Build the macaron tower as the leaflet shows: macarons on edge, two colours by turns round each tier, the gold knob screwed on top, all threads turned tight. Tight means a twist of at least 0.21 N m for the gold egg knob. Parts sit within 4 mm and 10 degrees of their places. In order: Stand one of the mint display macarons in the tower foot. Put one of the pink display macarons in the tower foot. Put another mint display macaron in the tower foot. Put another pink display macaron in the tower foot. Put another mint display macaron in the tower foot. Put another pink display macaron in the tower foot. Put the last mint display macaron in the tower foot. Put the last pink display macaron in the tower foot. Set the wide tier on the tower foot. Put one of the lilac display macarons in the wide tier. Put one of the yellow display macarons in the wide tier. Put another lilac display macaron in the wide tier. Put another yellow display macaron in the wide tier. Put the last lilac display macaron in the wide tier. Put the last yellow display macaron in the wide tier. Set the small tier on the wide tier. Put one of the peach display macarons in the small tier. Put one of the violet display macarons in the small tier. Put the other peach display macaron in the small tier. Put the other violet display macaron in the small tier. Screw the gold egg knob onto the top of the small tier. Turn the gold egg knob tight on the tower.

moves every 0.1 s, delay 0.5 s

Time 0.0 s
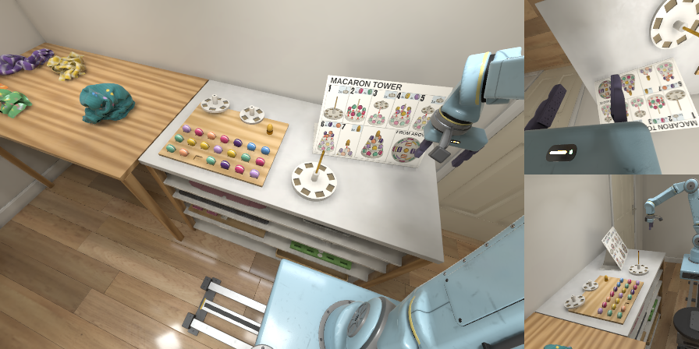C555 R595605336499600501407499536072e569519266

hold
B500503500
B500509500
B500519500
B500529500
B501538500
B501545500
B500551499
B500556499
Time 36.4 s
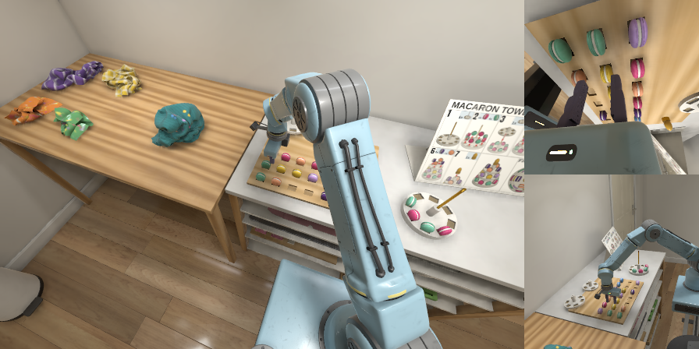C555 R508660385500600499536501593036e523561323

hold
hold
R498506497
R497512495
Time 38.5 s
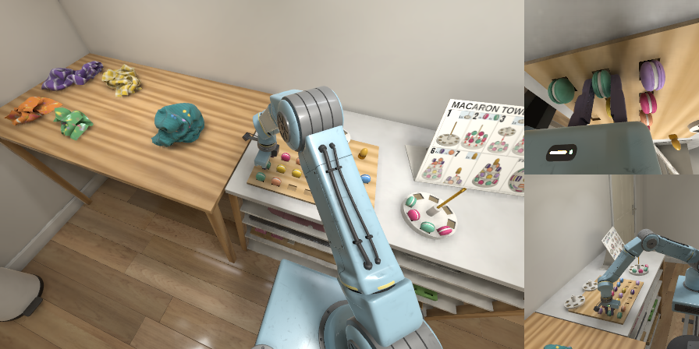C555 R504674385500600500537500593024e520568326

R509469494500499500500
R518464487500497500500
R532467478500495500500
R543477469499493500500
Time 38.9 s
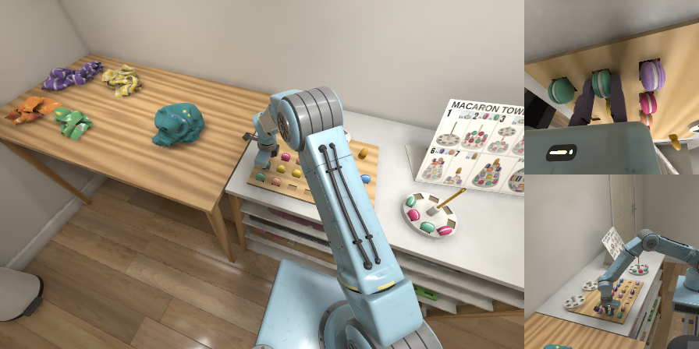C555 R504673385500600500537500593024e520567326

R549486465499489500500
R551491464499486500500
R551495464499485500500
R551497464499485500500
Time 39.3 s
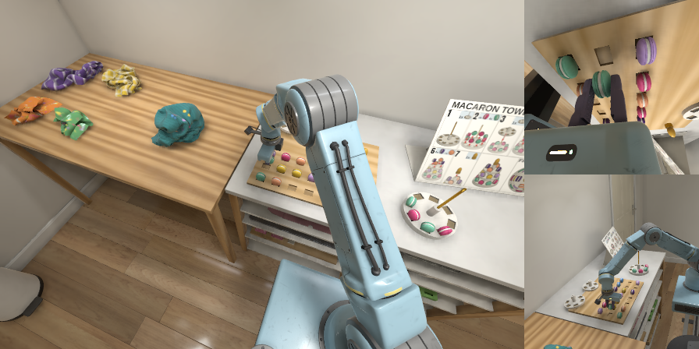C555 R509660381500600501534499594024e526554319

R552499464500485500500e538482484
R551500464500484500500e539485484
R552500463499484500500
R551500464499484500500
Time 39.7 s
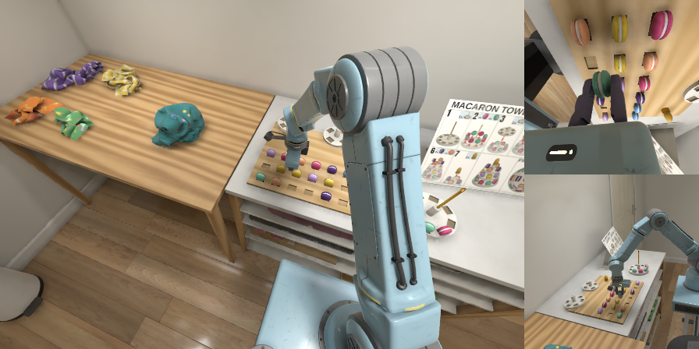C555 R531654365500600500516500599024e541541310

R552500464499484500500
R551500464500484500500
R551500464500484500500
R552501465500484500500
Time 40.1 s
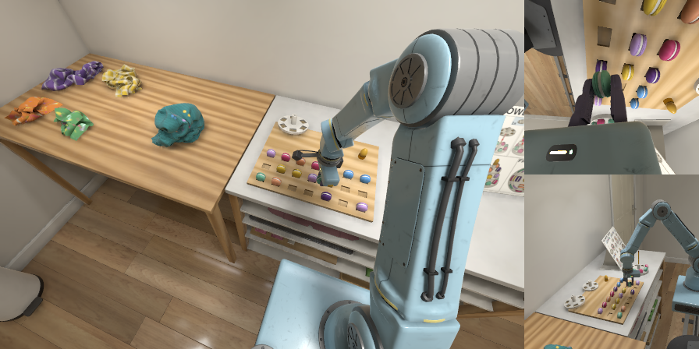C555 R553654349500600500492500600024e557535302

R553501467500484500500
R554500469499484500500
R556500471499484500500
R557501475500485499500
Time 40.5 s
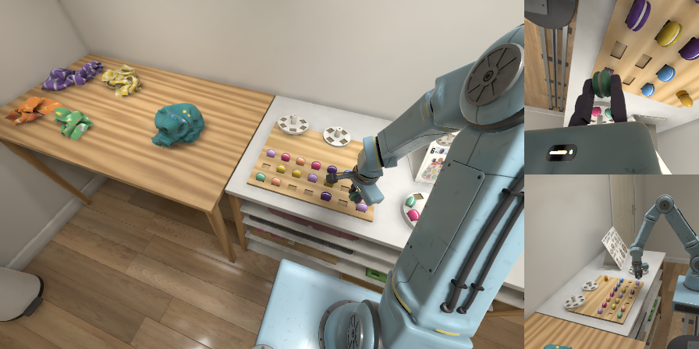C555 R576654333500600500468500595024e573531293

R559501479500485499500e537507474
R561500484500484500500e539511475
R561501493500486500500e536514482
R561501503500488500500
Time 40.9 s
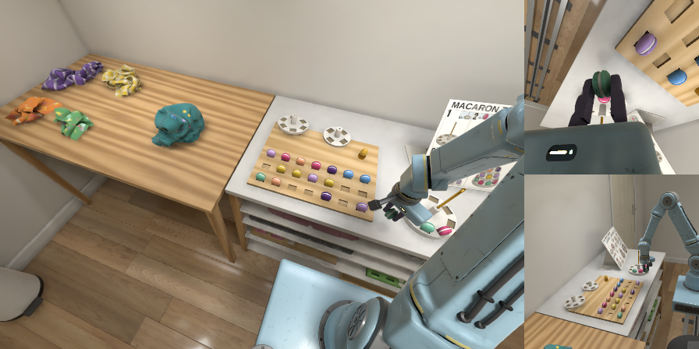C555 R600654319499600500446500584024e589531282

R559503512500491500500
R553505518500494499500
R535510521500496499500
R518514521
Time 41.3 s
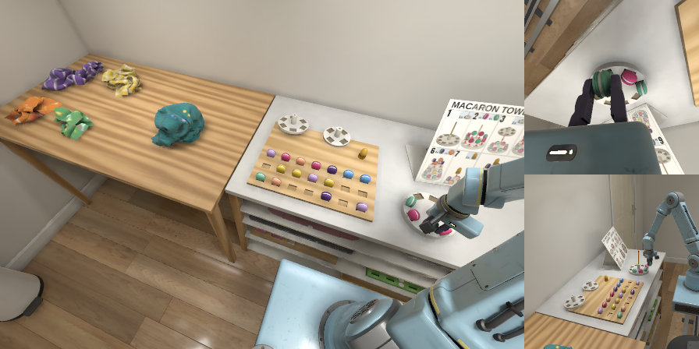C555 R626654310500600500428500569024e605535272

R505514515
R499511507
R497507502
hold
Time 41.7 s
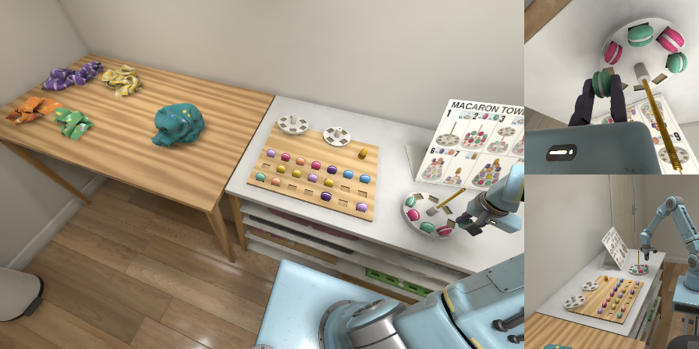C555 R651656315500600500420500560024e618546273

hold
hold
hold
R499507500
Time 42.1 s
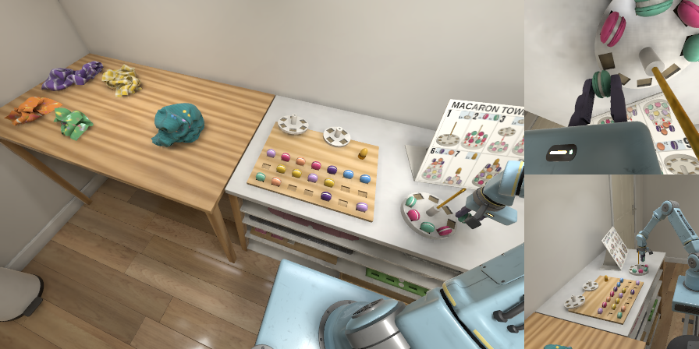C555 R653661320500600500419500559024e620550277

R498515501501500501500
R499520501
R500519500
R500514500
R500509500500500500510
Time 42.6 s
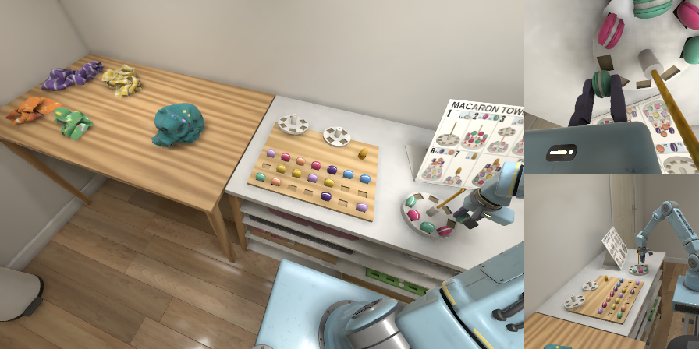C555 R653662320500600500419500559024e621550277

R500504500500500500508
hold
hold
hold
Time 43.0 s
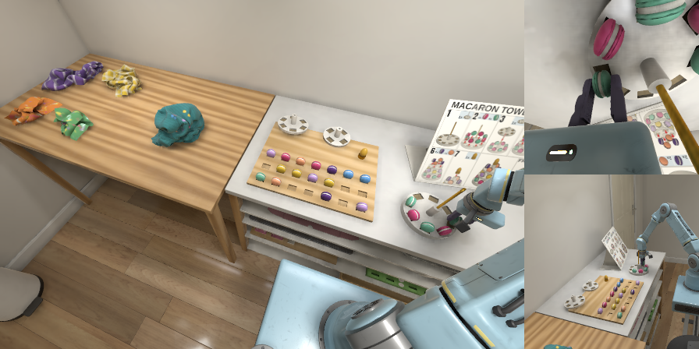C555 R652670320499600501419499559024e624555279

hold
R500491500
R500481499500500500504
R503474494500499500500
R503473487500498500500
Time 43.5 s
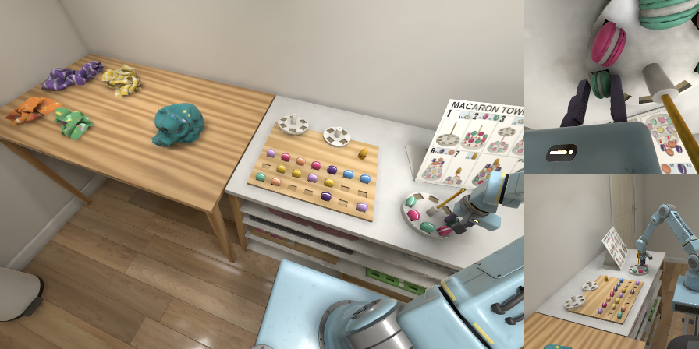C555 R652672320499600501419499559032e624556280

R489477481500495500500
R470484478500490500500
R453492481500482500500
R443497488500476500500
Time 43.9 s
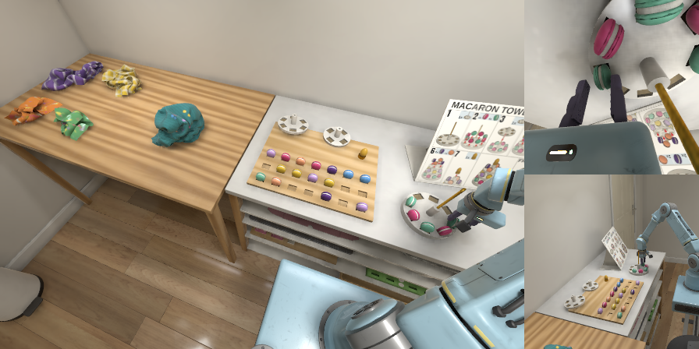C555 R653665319499600501419499558036e622551277

R439499502500472500500e478486505
R439500516499470500500e480491514
R443500527499470500500e481496522
R446500533500470501500e482500525
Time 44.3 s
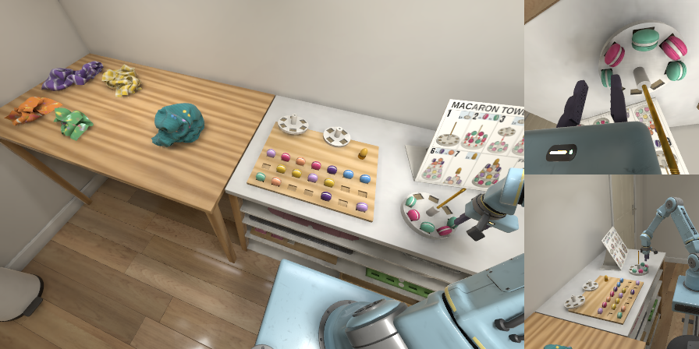C555 R641657311499600501411499545036e614541270

R448500537500469501500e484503527
R451500540500470500500
R452500543500470500500
R452500544500469500500
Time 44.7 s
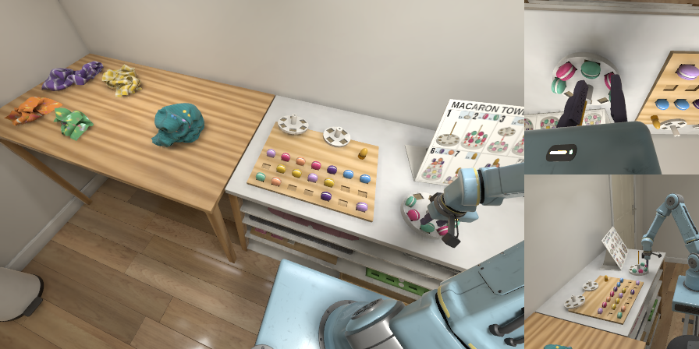C555 R615657317500600500400500502036e604536276

R454500544500469500500
R455501544500470500500
R455502545501471501500
R455502544501472501500
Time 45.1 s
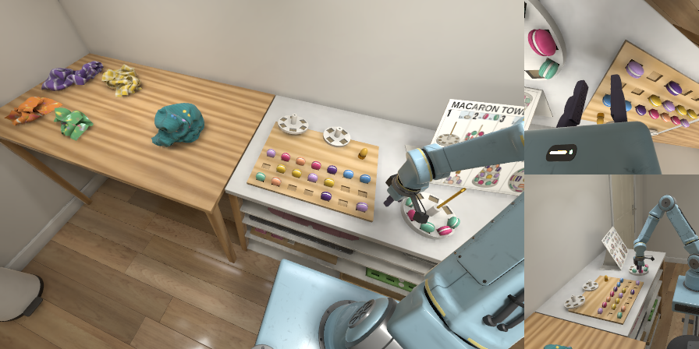C555 R593657334500600499410500457036e598539289

R455503544500477500500
R457506542500483499500e482525534
R464508535501489500500
R473510527501495500500
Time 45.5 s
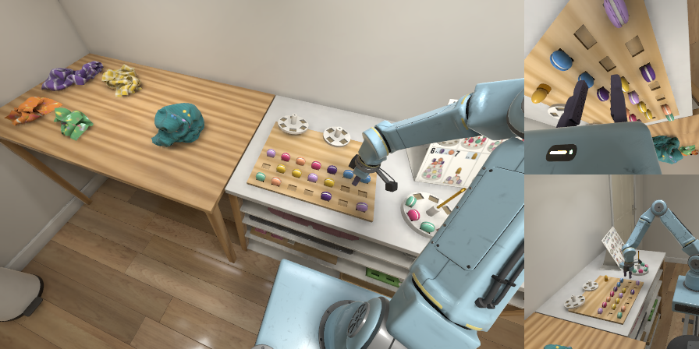C555 R573657354500600500439500421036e592546303

R485512515
R494512506500500500500
R500507501
hold
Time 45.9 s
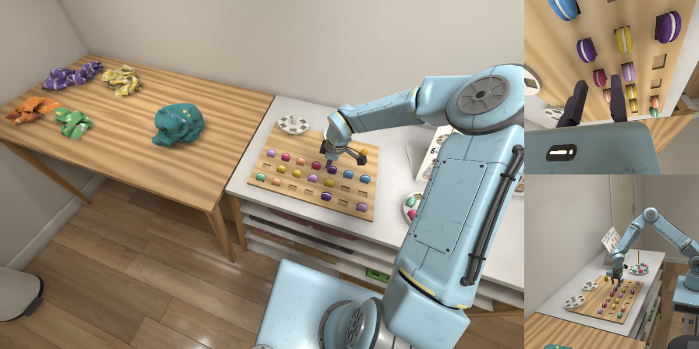C555 R555660372500600500463500407036e585556317

hold
hold
hold
R501506501
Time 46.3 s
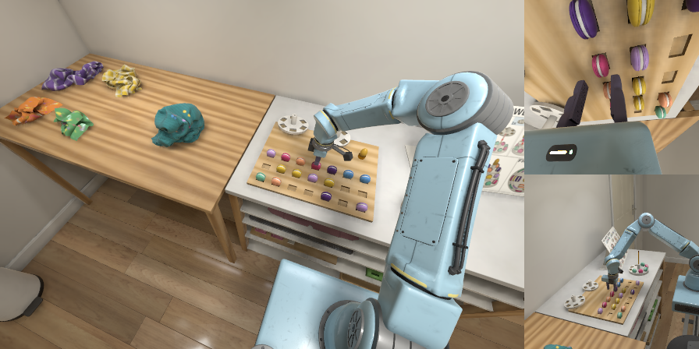C555 R551664376500600499464500407036e582561322

R502513502
R502519502
R502521501
R501516502
R500510501
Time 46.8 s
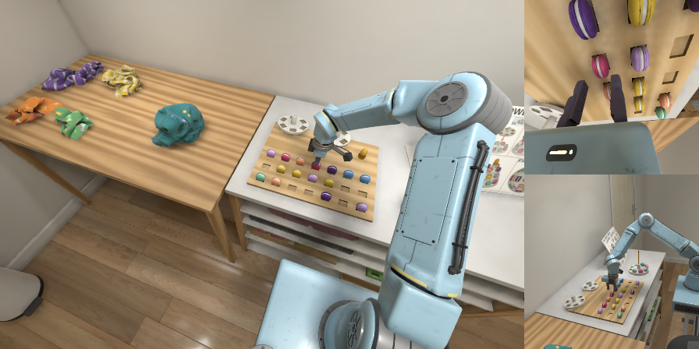C555 R551664376500600500464500407036e582561322

R500504501
hold
hold
R500500500500500500484
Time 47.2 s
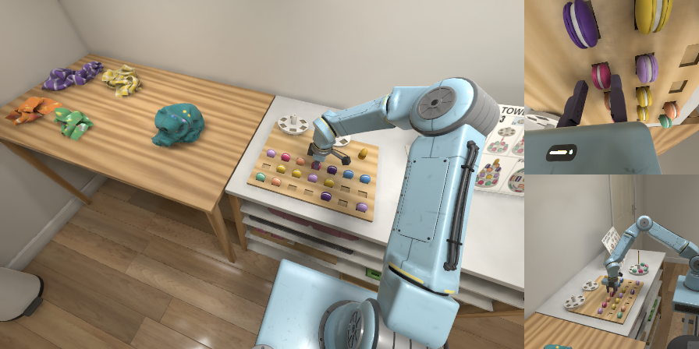C555 R551672377500600499464500407036e582567326

hold
hold
hold
hold
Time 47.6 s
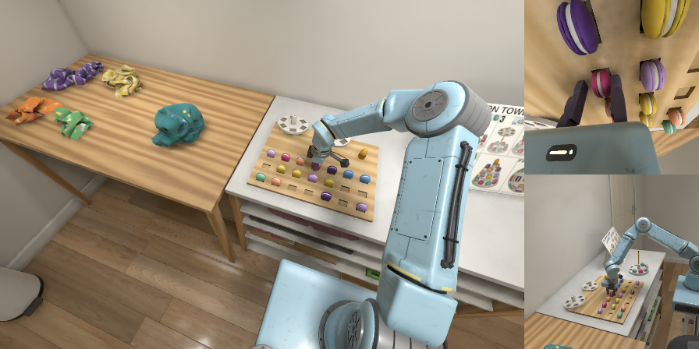C555 R551674377500600500464500407036e582567326

R500500500500500500494
hold
hold
R501491500
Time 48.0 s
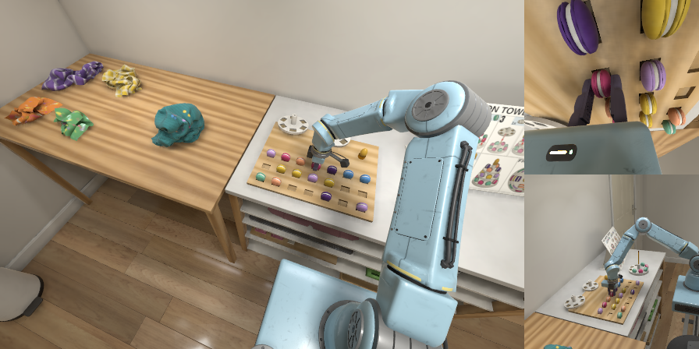C555 R551674377500600500464500407024e582567326

R503481500
R515473498500502500500
R530470497500504500500
R547472495500508500500
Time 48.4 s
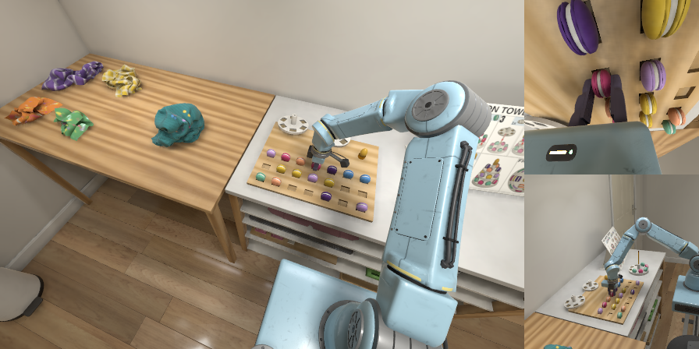C555 R551674378500600500464500407024e582567326

R557477493500512500500e531487474
R562482492500515500500
R564484492500518500500
R562485489500518500500
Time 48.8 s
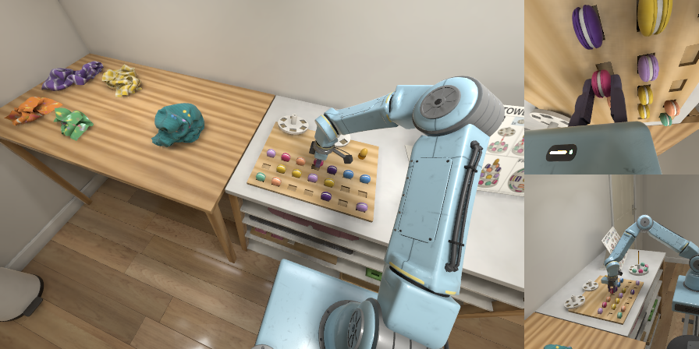C555 R556665377500600500462500407024e585560320

R562485486500518500500
R561485481500518500500
R558485477500518500500
R557485472499518500500e519491471
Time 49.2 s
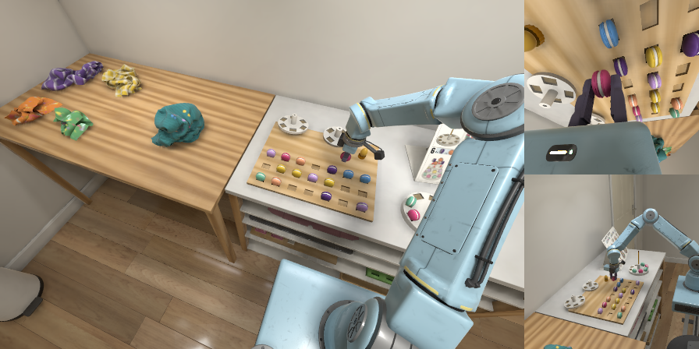C555 R581655374500600500445500416024e598555309

R556485467499518500500e518491469
R552485464500518500500e514490468
R551486460500518500500e512490468
R550492459500518500500e512493471
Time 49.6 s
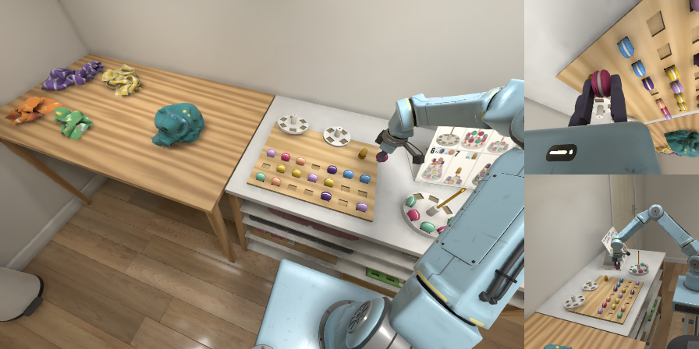C555 R608649366500600500424500435024e606551297

R548502459500517500500e515498475
R541518464500514499500e518507482
R532532471500510500500
R521539482500506500500
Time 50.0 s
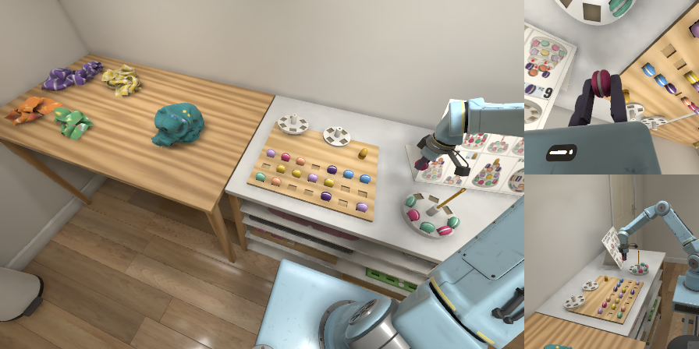C555 R632642351500600500409500458024e613547283

R510538492500503500500
R502528498
R500518499
R500508499
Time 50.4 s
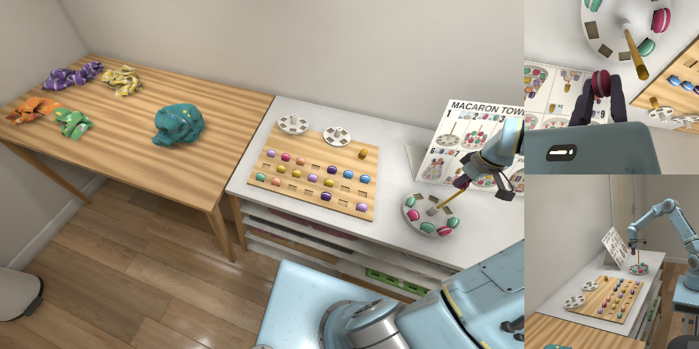C555 R651646335500600500402500480024e621549275

hold
hold
hold
hold
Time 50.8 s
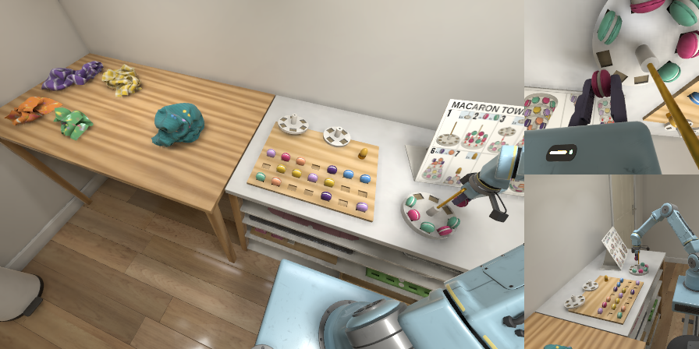C555 R655660331499600500401499484024e626556277

R499507501
R499515501
R499519500
R500519500
R500514500
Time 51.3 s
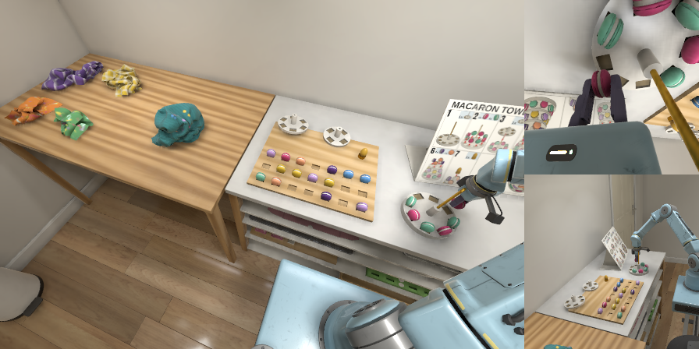C555 R655661331500600500401500484024e626556277

R500509500500500500510
R500504499500500500508
hold
R500500500
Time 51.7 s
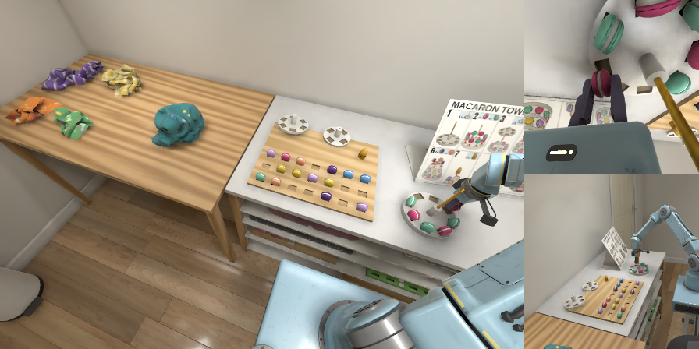C555 R655668331500600500401500484024e628560279

hold
hold
R500491500
R501479500500500500504
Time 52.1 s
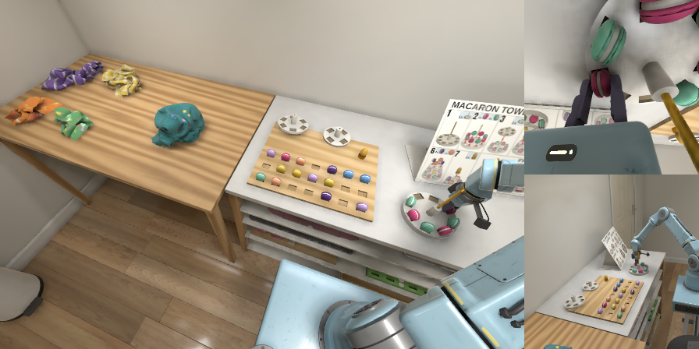C555 R655671331499600500401499484032e629562280

R503462502
R504450505500499500500
R494447510500496500500
R480453516500494500500
R463465522500492500500e478480503
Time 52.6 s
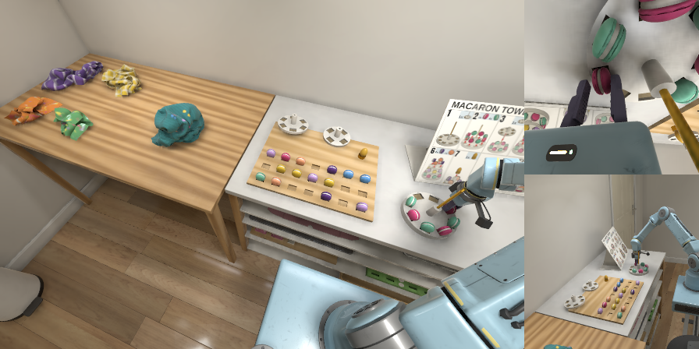C555 R655667331500600500401500484032e627559279

R451479524499490500500e478484508
R445491525499489500500e479489514
R442498525500488500500
R441504524500487500500
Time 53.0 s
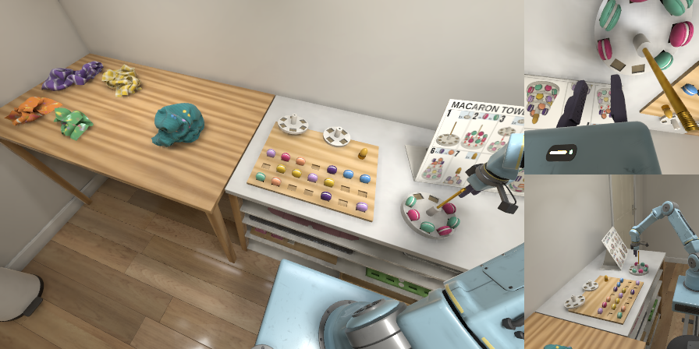C555 R652645335500600500402500479036e619548276

R440507523500487500500
R441508521500487501500
R440508519500487501500
R440509517500487500500
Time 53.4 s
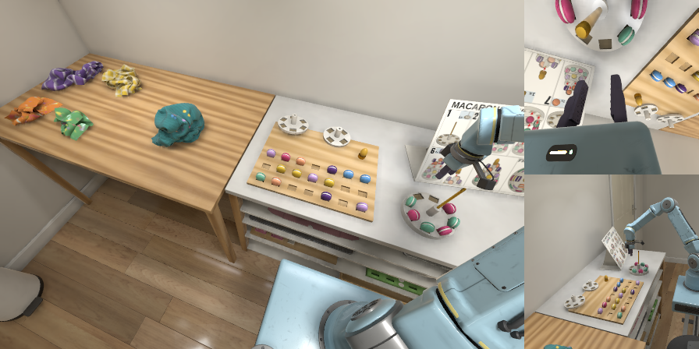C555 R629640346500600500407500464036e610543281

R439508516500487500500
R438508513500487500500e480504521
R438508511501487500500
R438508509500487501500
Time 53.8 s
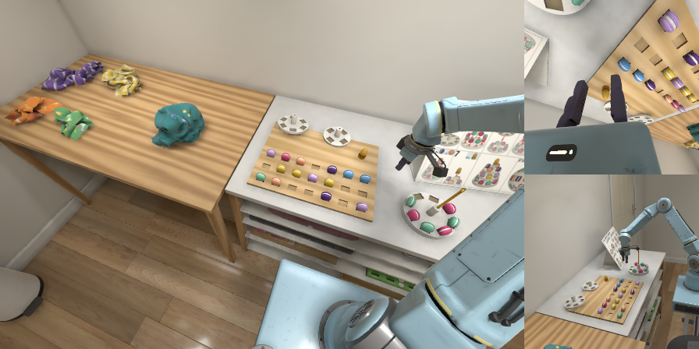C555 R602643356500600499416499446036e601542291

R438508506500488500500
R438509504500488500500
R437508502500487500500
R437508502500487500500
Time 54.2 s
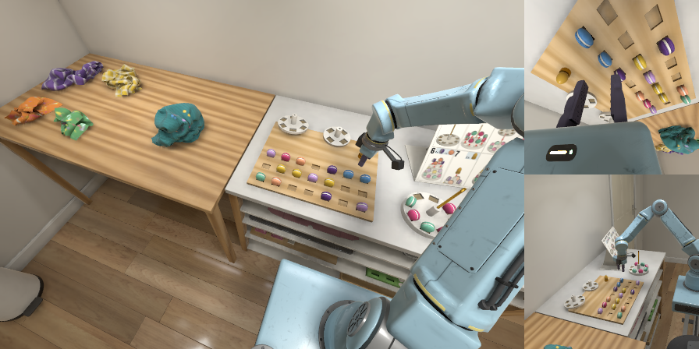C555 R575647362500600500429500430036e591544301

R437508500500487501500
R437509498500488501500e468512519
R437510498501490500500e466513519
R438512498501493500500
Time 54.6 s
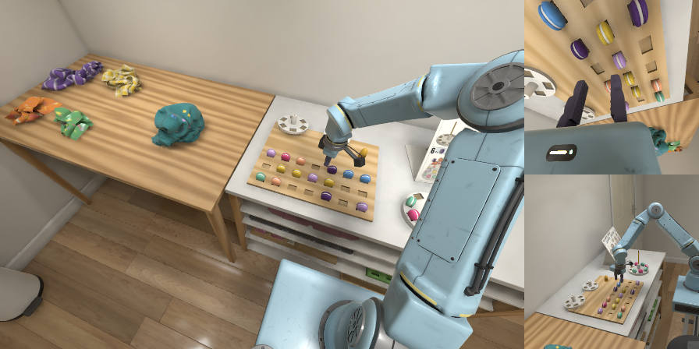C555 R547650364500600499443500417036e578546311

R442513499500495500500
R452514499500496500500
R464515499
R479514499
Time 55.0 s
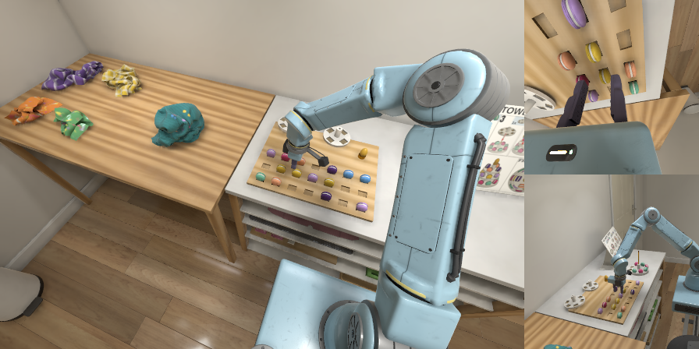C555 R520654364500600500459500409036e564551319

R492512500
R499507500
hold
R500500500
